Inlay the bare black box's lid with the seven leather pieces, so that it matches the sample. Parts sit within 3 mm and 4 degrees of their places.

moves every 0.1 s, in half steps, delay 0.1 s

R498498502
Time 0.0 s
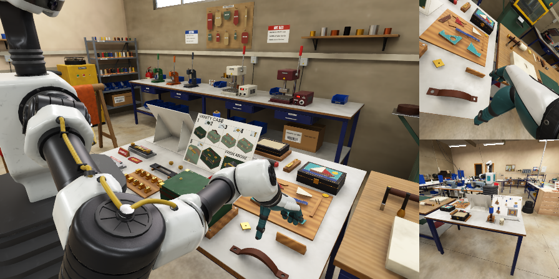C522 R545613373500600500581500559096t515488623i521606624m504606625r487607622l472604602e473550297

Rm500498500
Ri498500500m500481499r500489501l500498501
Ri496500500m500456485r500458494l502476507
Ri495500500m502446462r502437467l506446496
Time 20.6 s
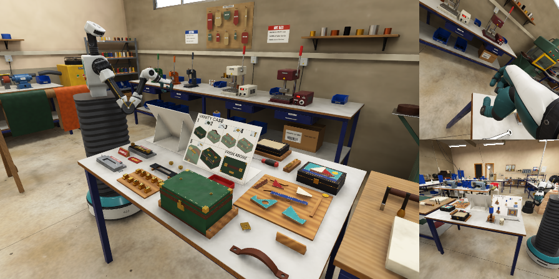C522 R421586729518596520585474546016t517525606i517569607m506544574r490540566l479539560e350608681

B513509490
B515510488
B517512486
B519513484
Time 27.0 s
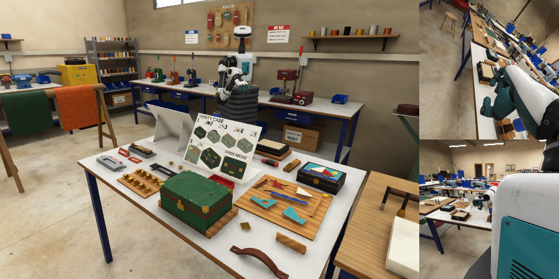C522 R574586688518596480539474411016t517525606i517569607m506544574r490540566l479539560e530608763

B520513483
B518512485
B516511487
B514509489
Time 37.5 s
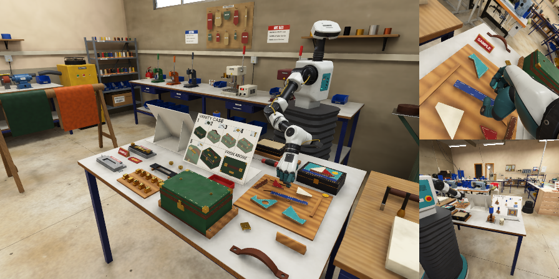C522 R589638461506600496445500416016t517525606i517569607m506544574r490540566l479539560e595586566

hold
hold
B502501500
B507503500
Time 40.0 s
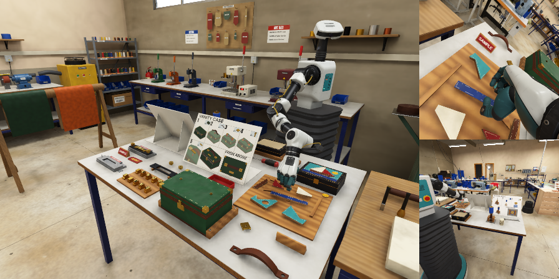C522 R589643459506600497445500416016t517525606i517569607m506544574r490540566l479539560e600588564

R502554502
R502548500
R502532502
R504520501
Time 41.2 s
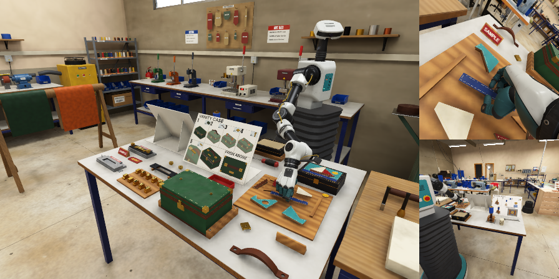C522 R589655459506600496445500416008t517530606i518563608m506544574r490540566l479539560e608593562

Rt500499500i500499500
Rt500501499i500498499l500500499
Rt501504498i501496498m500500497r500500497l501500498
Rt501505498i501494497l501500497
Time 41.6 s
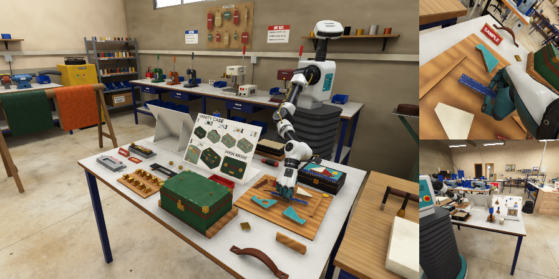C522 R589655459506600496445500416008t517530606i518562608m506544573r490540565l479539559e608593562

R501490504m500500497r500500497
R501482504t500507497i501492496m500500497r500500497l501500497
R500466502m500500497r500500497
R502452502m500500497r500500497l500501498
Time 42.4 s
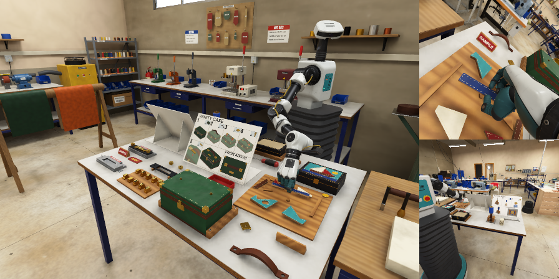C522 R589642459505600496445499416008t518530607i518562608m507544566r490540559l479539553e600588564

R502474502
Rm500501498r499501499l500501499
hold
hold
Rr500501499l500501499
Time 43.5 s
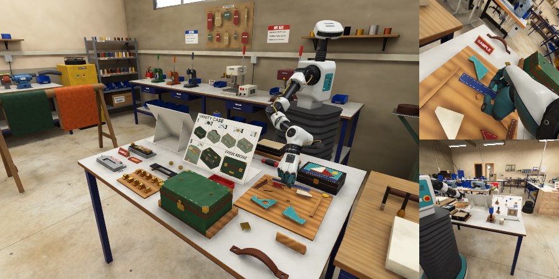C522 R589638459506600496445500416008t518530607i518562608m507545563r490542556l478542551e597585564

R544484522500492500500
R574480538500488498500
R596482551502486498500
R606484561502484498500
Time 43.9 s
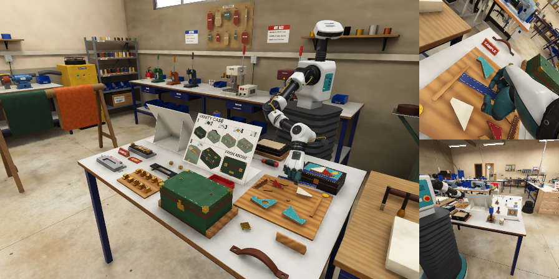C522 R602635465506600496451500413008t518530607i518562608m507545563r490542556l478542551e591582569

R611486567502482498500
R608488573502482498500
R603490580504482497500
R596490587504482499500
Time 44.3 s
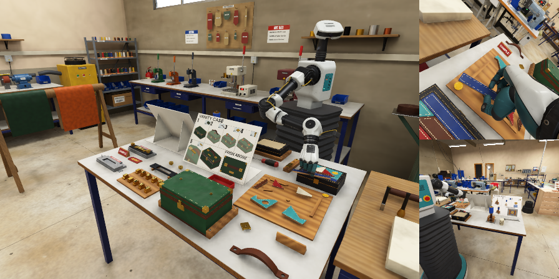C522 R622633479508600498462501407008t518530607i518562608m507545563r490542556l478542551e586580574

R590492592502482500500
R585494597502482498500
R580496602504482497500
R572498607504482497500
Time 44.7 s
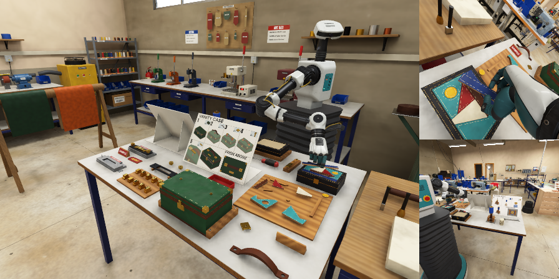C522 R637632496508600499472502404008t518530607i518562608m507545563r490542556l478542551e583579577

R566502608502484500500
R560504606502486500500
R558506603502486498500
R552508595502486500500t499507496i502492497r500501500
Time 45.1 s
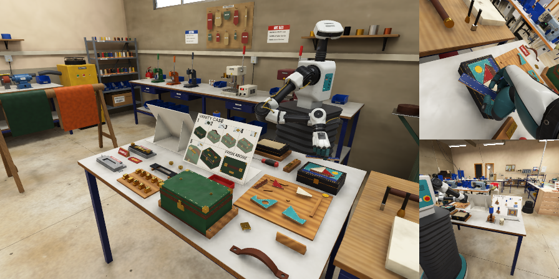C522 R649633517509600501482503402008t518530607i518562608m507545563r490542556l478542551e585591589

R547512588502488500500
R538516569502490500500
R525520547
R513518522
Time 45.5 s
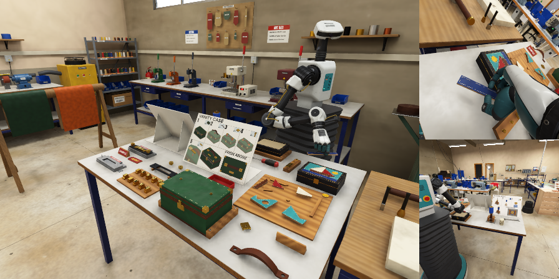C522 R657636534509600502490503401008t517531607i519562609m507545563r490543556l478542551e607613616

R507508509
hold
R504498499
hold
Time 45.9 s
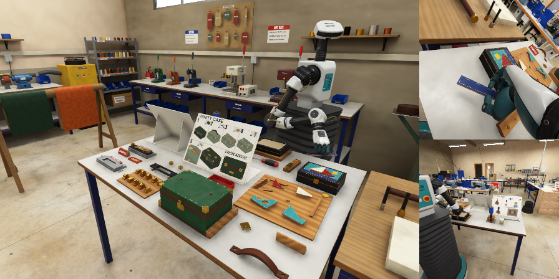C522 R658638535509600503491504401008t517531607i519562609m507545563r490543556l478542551e609614619

B500500499
B497502491
B494504479
B490507465
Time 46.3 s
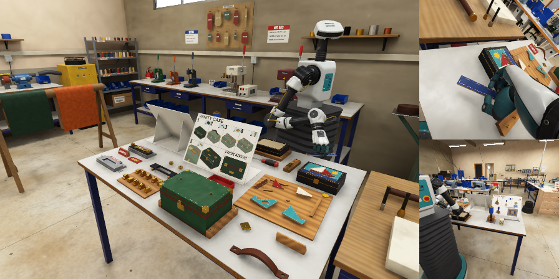C522 R656638536509600503489504401008t517531607i519562609m507545563r490543556l478542551e609615620

B487510453
B484512443
B482513434
B481514428
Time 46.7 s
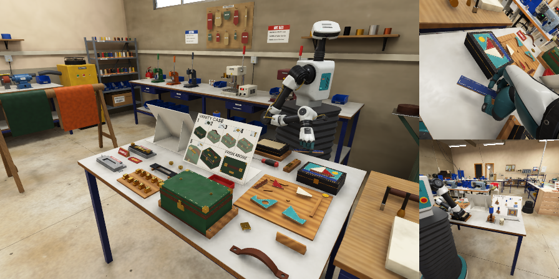C522 R641638549509600501474504404008t517531607i519562609m507545563r490543556l478542551e608615636

B480516425
B479516424
B480515426
B481514430
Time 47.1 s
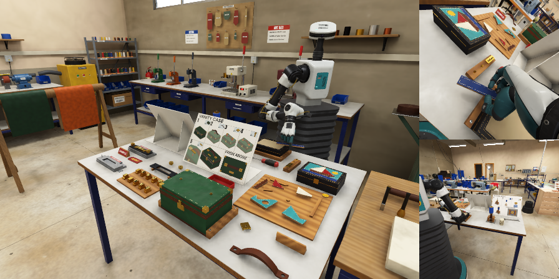C522 R621638574510600499451504413008t517531607i519562609m507545563r490543556l478542551e611615670

B483513437
B486511447
B488509458
B491506470
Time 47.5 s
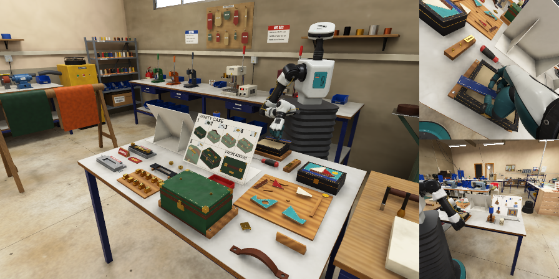C522 R612638593509600497438504422008t517531607i519562609m507545563r490543556l478542551e617615689

Rt501506497 B496503484
hold
hold
hold
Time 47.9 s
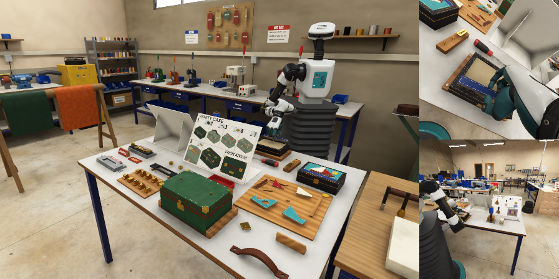C522 R611638596509600497435504424008t517531607i519562609m507545563r490543556l478542551e618614693

hold
hold
R496500501
R488504502500498500500
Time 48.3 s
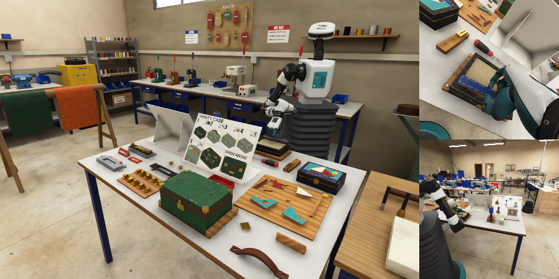C522 R610638596509600497435504424008t517531607i519562609m507545563r490543556l478542551e618614693

R484508502502496500500
R488508502
R496504501
R502500500
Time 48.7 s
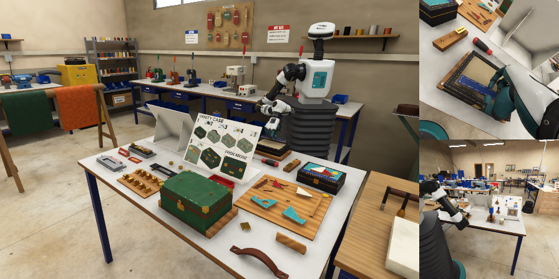C522 R607640597509600498437505423008t517531607i519562609m507545563r490543556l478542551e609609695

hold
hold
hold
hold
hold
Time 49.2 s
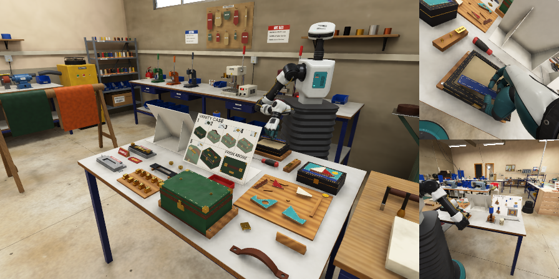C522 R607640597509600498437504423008t517531607i519562609m507545563r490543556l478542551e609609695

R501500496
hold
R503500495
hold
hold
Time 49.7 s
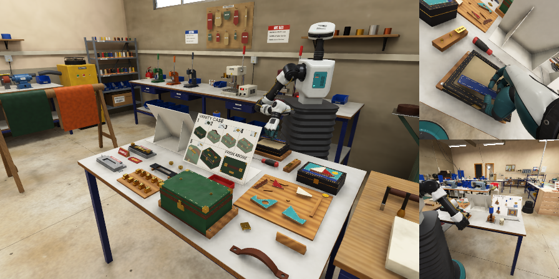C522 R607640597509600498437504423008t517531607i519562609m507545563r490543556l478542551e609609695

hold
R506504499496506503500
R510508499492512503500
R514510498492514503500t502506497
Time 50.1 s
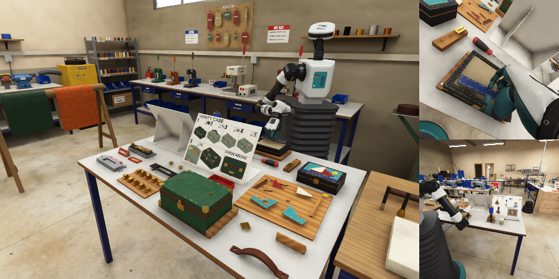C522 R607640597509600497436504423008t517531607i519562609m507545563r490543556l478542551e611610695

R512506498494510503500
R508506499496506503500
R504506499
R502508498
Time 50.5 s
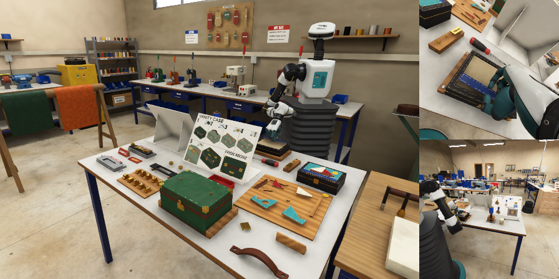C522 R609642597507599492430499428008t519530607i519562609m507545563r490543556l478542551e623615696

R502506498
R502504498
R504504499
hold
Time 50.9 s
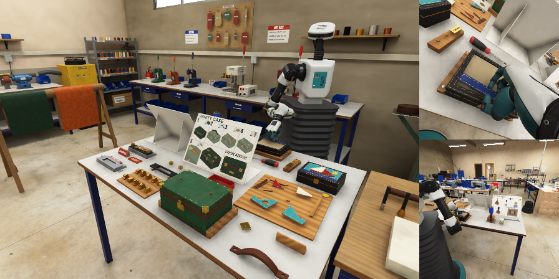C522 R609643597506599492430499428008t519530607i519562609m507545563r490543556l478542551e624615696

R504504501
hold
hold
hold
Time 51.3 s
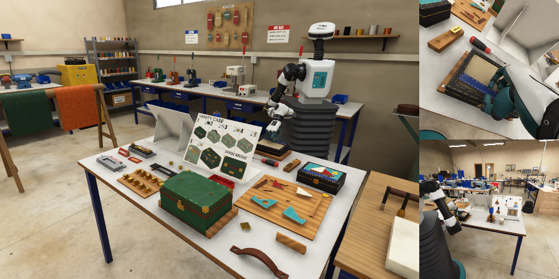C522 R609644597506599492430499428008t519531606i519562609m507545563r490543556l478542551e625615697

R504498501
R504494501
R504492499
R504490497t499506497i500491495
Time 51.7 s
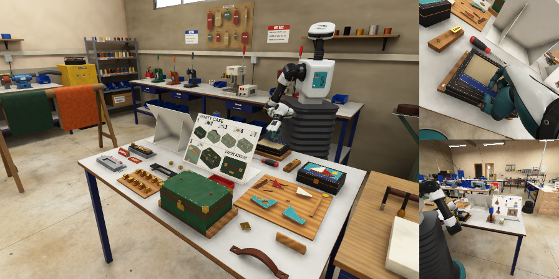C522 R609643597507599492430499428008t519531607i519562609m507545563r490543556l478542551e625615697

hold
hold
hold
R500498498498490498500
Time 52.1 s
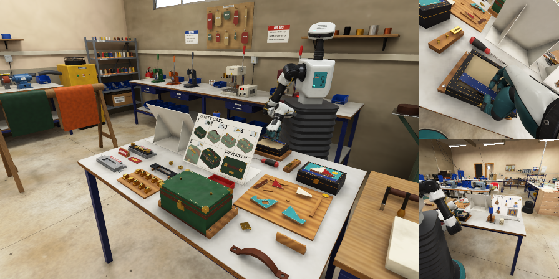C522 R610642597507599492430499429008t519530607i518562609m507545563r490543556l478542551e625615696

R500498498495482497500
R498498498493480497500
R500498498495484497500
R504500497498490498500
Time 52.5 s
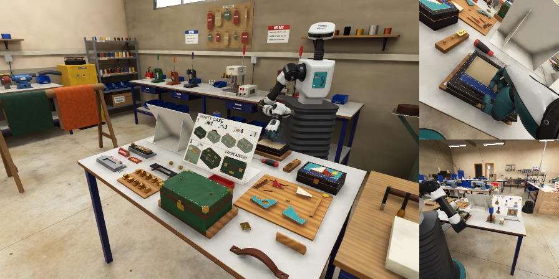C522 R609643597510599490439498421008t519530607i518562609m507545563r490543556l478542551e612608701

hold
R504502497
R502504498
R502506498
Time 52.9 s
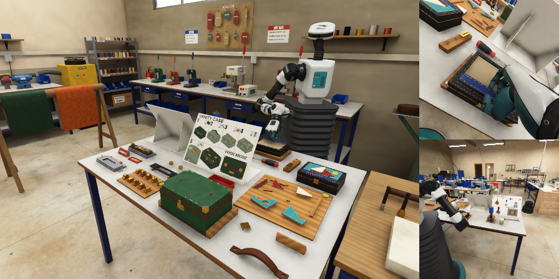C522 R609643597510599490440498420008t519530607i518562609m507545563r490543556l478542551e611607701

hold
R504500499
R504500501
hold
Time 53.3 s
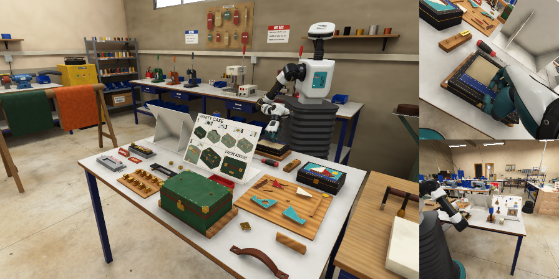C522 R609644597510599490440498420008t519530607i518562609m507545563r490543556l478542551e612608701

R504498499
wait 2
Rt499503499i501495498
Rt500501500i500499500
Rt500498500i500502500
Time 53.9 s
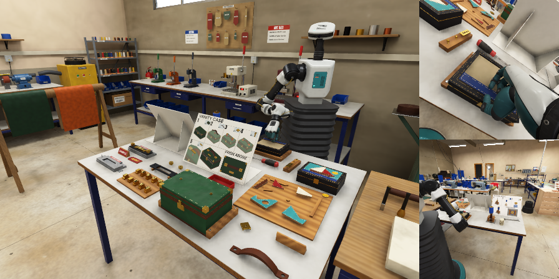C522 R609644597510599490440498420008t519530607i518562609m507545563r490543556l478542551e612608701

Rt500496500i500504500
hold
Rt499499500i499503500m500499505r500499502l500498504
Ri500501499m500499506r500498506l500499503
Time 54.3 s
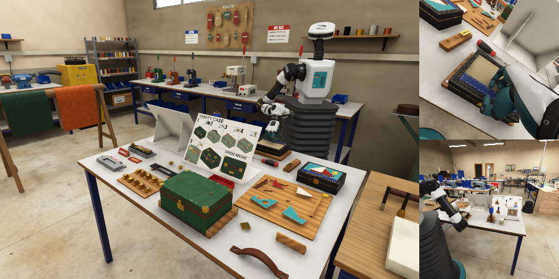C522 R609644597510599489440498420013t519527607i518565609m507545563r490543556l478542551e612608702

Rm500500506l500499502
R501488492m500500504r500499504l500500502
R499472480500502500500
R491458451500508502500t499495500i499505500m500499503r500500502l500500503
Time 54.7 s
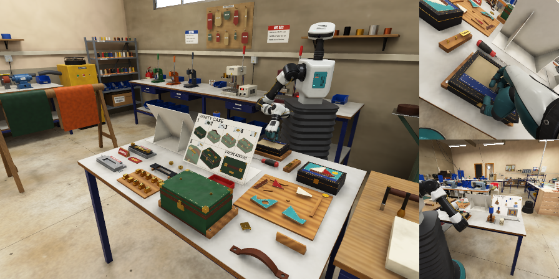C522 R609642596510599489440498420012t518527607i518566608m507544570r490541562l478541555e611608700

R484454415505516503500m500500503r500500502
R478456388507520505500r500500502
R475458372507522505500r500500502l501500501
R473460369507524505500m500500501l501500501
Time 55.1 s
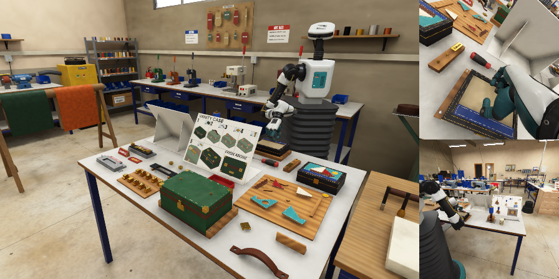C522 R604634577507599492431499428020t517523607i517571608m507544573r490541565l478540557e619619672

R470460365507526505500
R470462365507526507500l500499501
R468464367507524507500
R471466371507524505500
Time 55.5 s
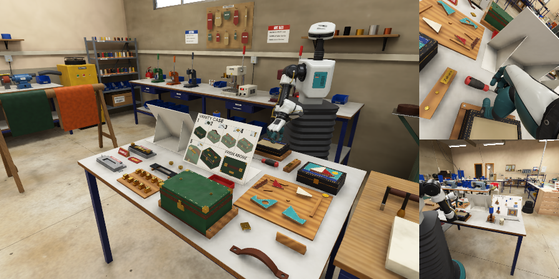C522 R599628553503600496421500439020t517523607i517571608m507544574r490541566l478540558e627618644

R472472379505524505500l501500501
R477480398505520505500
R483492426503514504500
R489498455500508502500
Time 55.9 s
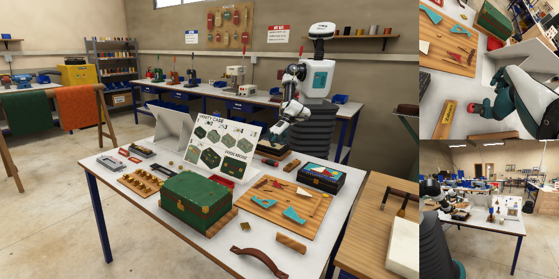C522 R593623529501600501412501452020t517522607i517571608m507544574r490541566l479540559e633603614

R495502482498504502500
hold
hold
hold
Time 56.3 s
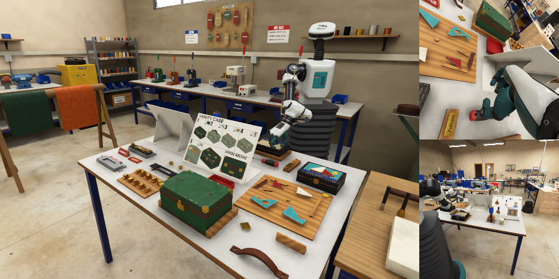C522 R592624526500600500411500454020t517522607i517571608m507544574r490541566l479540559e633602612

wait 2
R501496504
hold
R501494506
hold
